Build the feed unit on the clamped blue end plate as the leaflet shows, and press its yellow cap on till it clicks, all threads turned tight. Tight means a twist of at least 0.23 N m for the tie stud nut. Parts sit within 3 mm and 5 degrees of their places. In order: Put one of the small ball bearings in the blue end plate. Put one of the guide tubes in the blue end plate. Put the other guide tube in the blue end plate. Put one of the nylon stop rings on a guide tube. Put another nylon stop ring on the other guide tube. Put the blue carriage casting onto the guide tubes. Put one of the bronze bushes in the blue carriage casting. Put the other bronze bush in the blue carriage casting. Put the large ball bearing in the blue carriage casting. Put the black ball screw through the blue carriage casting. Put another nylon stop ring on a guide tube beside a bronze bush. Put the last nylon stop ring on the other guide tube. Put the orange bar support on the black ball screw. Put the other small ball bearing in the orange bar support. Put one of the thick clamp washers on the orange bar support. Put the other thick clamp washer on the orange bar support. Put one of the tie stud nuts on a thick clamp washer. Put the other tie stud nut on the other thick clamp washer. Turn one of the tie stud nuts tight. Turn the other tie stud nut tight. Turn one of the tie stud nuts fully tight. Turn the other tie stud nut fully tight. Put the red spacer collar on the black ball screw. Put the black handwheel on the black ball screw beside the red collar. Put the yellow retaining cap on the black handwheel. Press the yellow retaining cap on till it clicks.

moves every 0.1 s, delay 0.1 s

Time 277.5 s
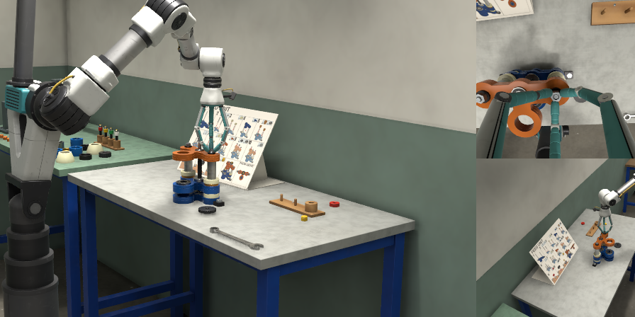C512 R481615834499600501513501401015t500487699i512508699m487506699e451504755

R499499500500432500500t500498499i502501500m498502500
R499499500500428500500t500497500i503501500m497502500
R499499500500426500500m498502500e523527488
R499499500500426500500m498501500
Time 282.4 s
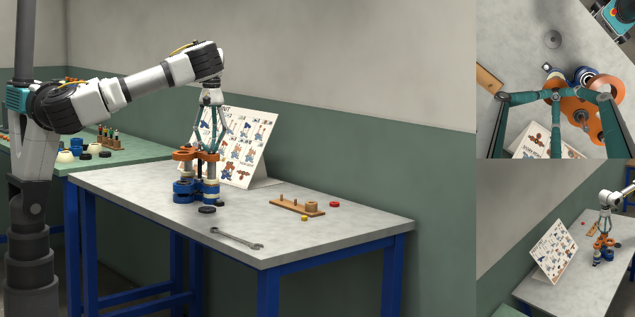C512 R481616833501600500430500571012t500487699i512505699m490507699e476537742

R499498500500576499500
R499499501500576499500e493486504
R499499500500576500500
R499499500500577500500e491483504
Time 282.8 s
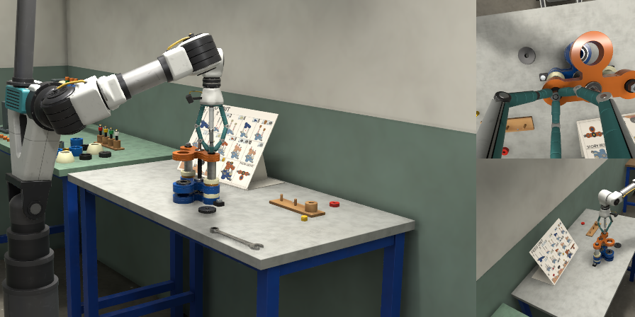C512 R481616833501600499510501599012t500487699i512505699m490507699e474531743

R499498500500577500500
R499499500500576500500e490482505
R499499500500576500500
R499499500500576500500e488481505
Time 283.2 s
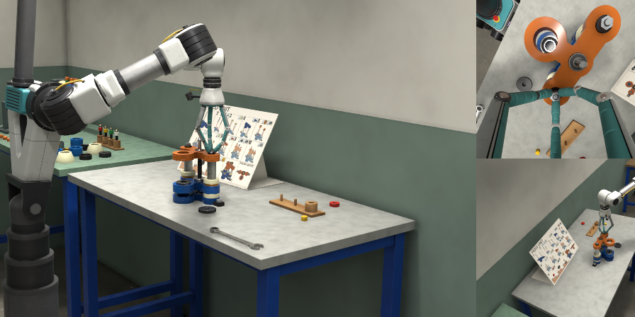C512 R481616834500600499583501555012t500487699i511505699m489507699e470526745

R499499500500576499500
R499499500500576499500e486480508
R499499500500576499500
R499499500500576500500e483479510
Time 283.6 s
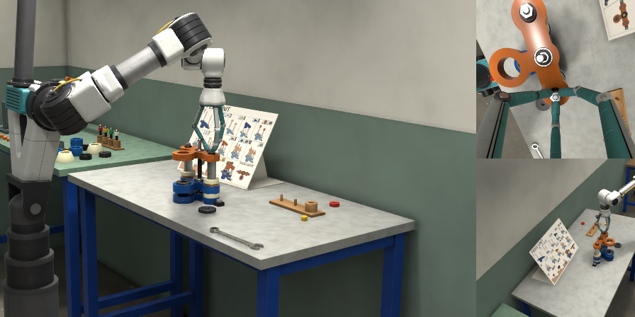C512 R481616834499600500596501471012t500487699i511505699m489506699e466519746

R499499500500575500500
R499498500500567500500
R498499500500559500500e475477518
R498500500500551500500e454465534
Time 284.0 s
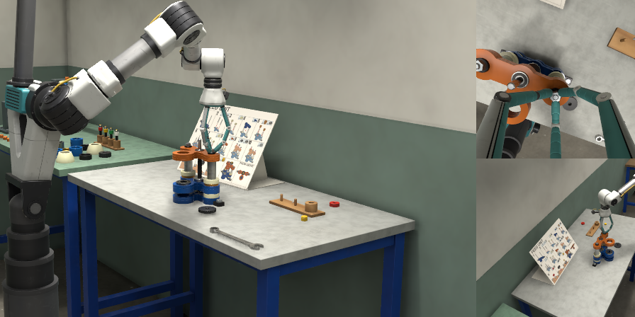C512 R481616834499600500550501413012t500487699i511505699m489506699e460511750

R498499500500536499500e453467535
R499498500
R499498500500507499500
Rt500509497i485493494m515491494
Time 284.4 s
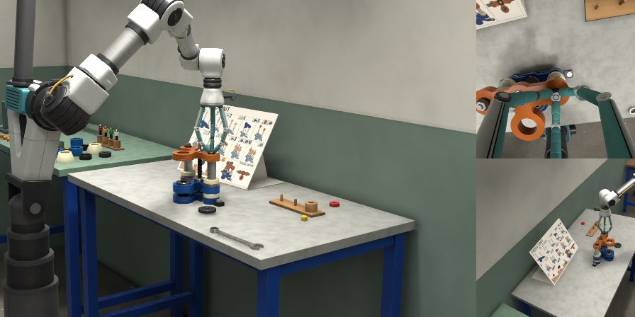C512 R481616834499600501496501400012t500488699i511505699m489507699e446501759

Rt500508498i486494495m513492495
Ri487494495
R499499500500495500500t500505498i493497497m508496497
R499499500500486500500t500501500i499500500m501500500e517511490
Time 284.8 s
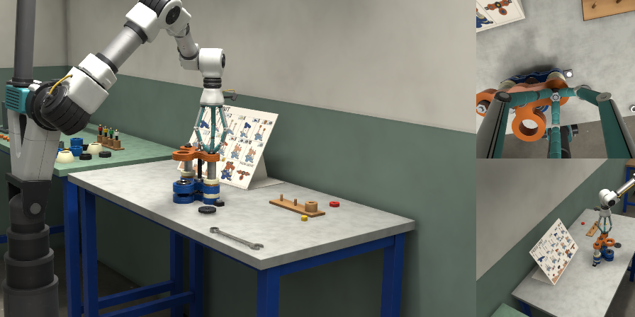C512 R481616834499600501494501400013t500487699i511506699m489507699e446501759

R498499500500471500500t500499500i501500500m500501500e532521480
R498499500500452500500t500499500i501500500m499501500e544533472
R499499500500437500500t500498500i502500500m499501500
R500499500500428500500t500497500i502501500m497501500
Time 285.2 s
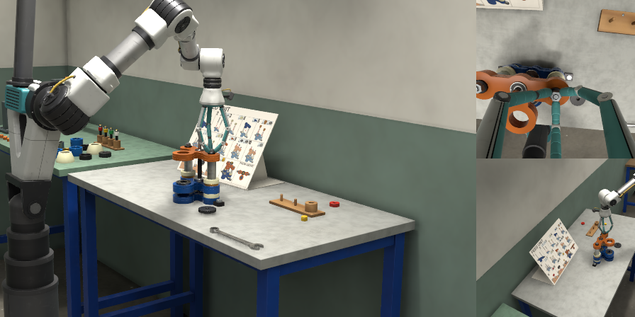C512 R481616834499600500531501405017t500486699i513507700m488508700e453506754

R499498501500425500500t500496500i503501500m497502500
R498498501500424500500t500497499
R498499501500424500500t500499500m498501500e520526491
R499499500500424500500i501501500
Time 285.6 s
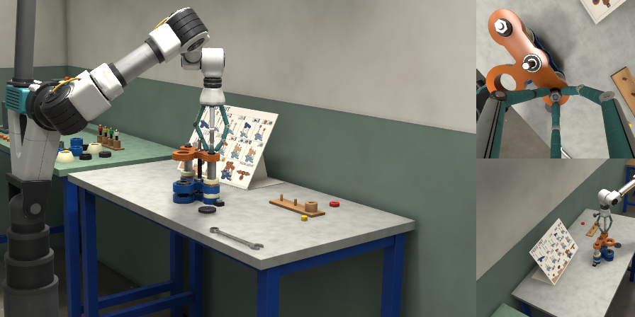C512 R481616834499600499592501462024t500481699i516508700m484510700e464516747

R499499500500424500500e514521494
R498499500500424500500t500499500
R498499500500424500500e512520495
R498499500500424500500
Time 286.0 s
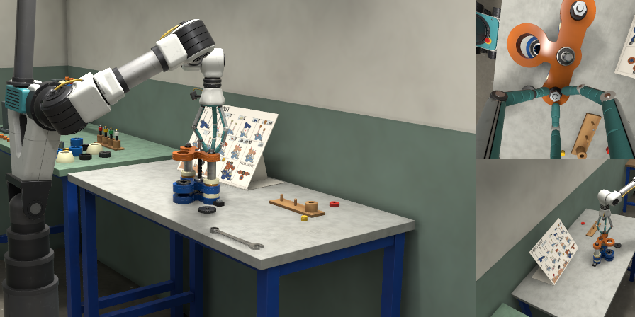C512 R481616833500600499588501547025t500481699i517509700m483510700e469523745

R498499500500424500500e511520496
R498499501500424500500
R498499501499424500500e508517497
R498499500499424500500
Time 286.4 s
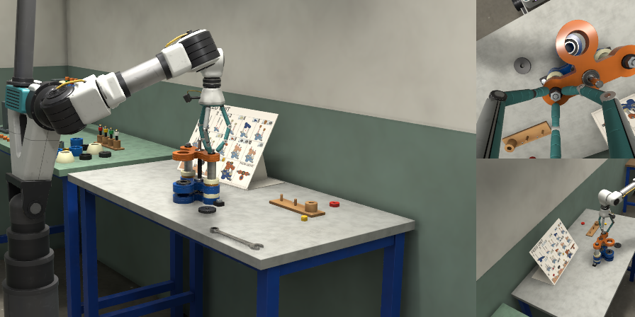C512 R481616834500600500520500598026t500480699i517509700m483510700e473530743

R499499500500424500500e507516497
R499499500500424500500
R499499500500424500500e507517498
R498498500500424500500
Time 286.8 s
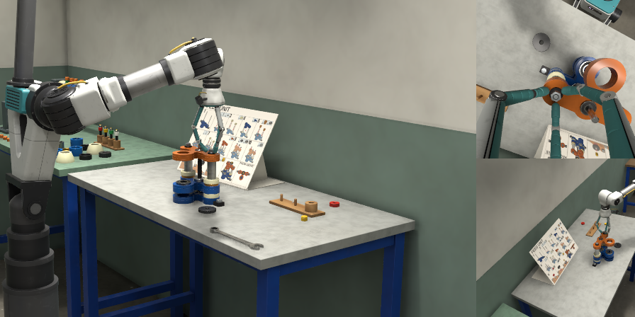C512 R481616834501600500438500578026t500480699i517509700m483510700e475535742

R498498500500424500500e505513498
R499499500500424500500
R499500500500424499500
R499499501500423499500e505515500
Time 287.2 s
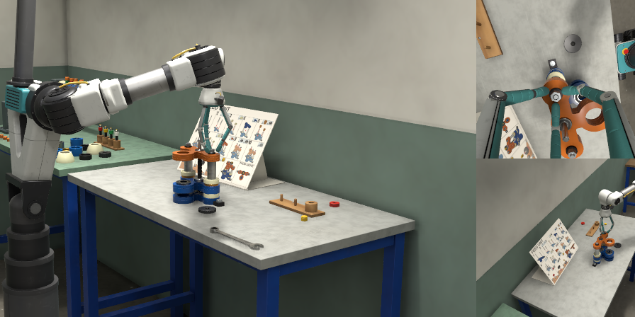C512 R481616833500600501400500502026t500480699i517509700m483510700e477540741

R498499500500423500500
R498498500500424500500e503511500
R499499500500424500500
R499499500500424500500e503511499
